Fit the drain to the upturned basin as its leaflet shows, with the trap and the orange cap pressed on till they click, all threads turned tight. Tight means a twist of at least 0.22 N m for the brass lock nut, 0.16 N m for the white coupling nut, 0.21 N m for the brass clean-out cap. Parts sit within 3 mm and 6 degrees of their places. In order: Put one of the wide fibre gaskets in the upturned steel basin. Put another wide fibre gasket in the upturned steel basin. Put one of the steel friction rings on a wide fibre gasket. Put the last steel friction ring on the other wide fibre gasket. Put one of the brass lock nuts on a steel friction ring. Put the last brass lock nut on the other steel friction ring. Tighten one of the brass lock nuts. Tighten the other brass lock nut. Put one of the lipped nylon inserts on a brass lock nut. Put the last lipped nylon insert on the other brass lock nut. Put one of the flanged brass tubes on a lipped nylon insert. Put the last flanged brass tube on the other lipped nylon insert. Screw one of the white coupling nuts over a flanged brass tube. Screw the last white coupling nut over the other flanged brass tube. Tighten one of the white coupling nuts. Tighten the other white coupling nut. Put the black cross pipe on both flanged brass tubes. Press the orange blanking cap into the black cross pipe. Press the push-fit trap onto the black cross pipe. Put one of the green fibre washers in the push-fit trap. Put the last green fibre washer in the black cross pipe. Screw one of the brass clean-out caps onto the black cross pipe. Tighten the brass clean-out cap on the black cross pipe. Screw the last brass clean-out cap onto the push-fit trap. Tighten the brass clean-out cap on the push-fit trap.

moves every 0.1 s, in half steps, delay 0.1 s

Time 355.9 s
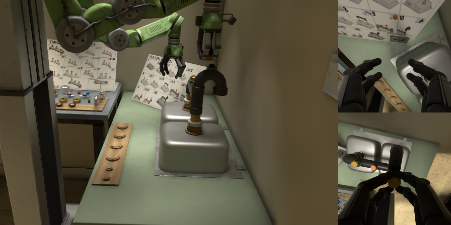C522 R537549513500600500525500403002t519490645i518509646m482509645r482490646e468509484 L508595617500600500584500446058t519537646i518463646m482463647r482537647e443548578

hold
hold
R502500499
R508502500
R518506503
R524510505
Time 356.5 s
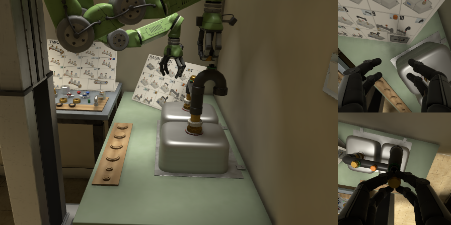C522 R538549513500600500525500403002t519490645i518509646m482509645r482490646e469509485 L508595617500600500584500446058t519537646i518463646m482463647r482537647e443548578

R518512503
R506512500
R499510498
R497508497
R497504497
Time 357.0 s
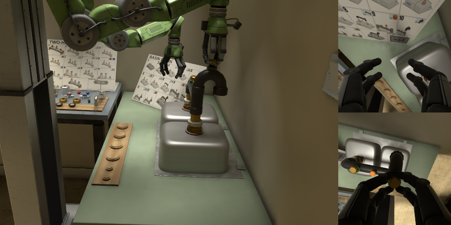C522 R542552514500600500525500403002t519490645i518509646m482509645r482490646e473511486 L508595617500600500584500446058t519537646i518463646m482463647r482537647e443548578

hold
hold
R497498497500546500500i500488495m500490496r500512495
R497498497500592500500r500513495
R494500498500608500500i500488495e506512502
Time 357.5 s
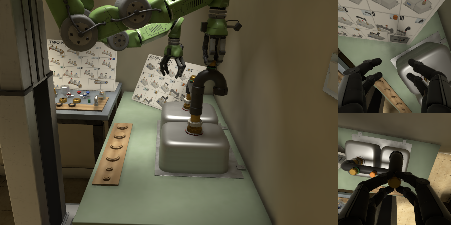C522 R542553514500600500511500401002t519490645i518508646m482509645r482491646e473512486 L508595617500600500584500446058t519537646i518463646m482463647r482537647e443548578

R494498498500608500500e502502501
R497498497500610500500e502502501
R497500497500610500500e504502501
R497500497500610500500e502500501
R497500497500610500500e502500501
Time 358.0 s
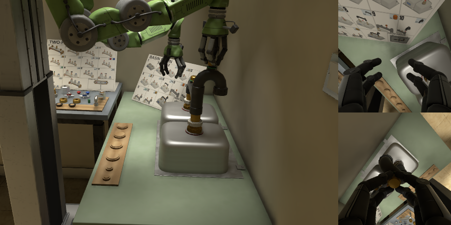C522 R541553514500600500421500439002t519490645i518508646m482508645r482491646e473514486 L508595617500600500584500446058t519537646i518463646m482463647r482537647e443548578

R497500497500610500500e502498501
R497500497500610500500e502498501
R497500497500610500500e504500501
R497500497500610500500e504500501
R497500497500610500500e504500501
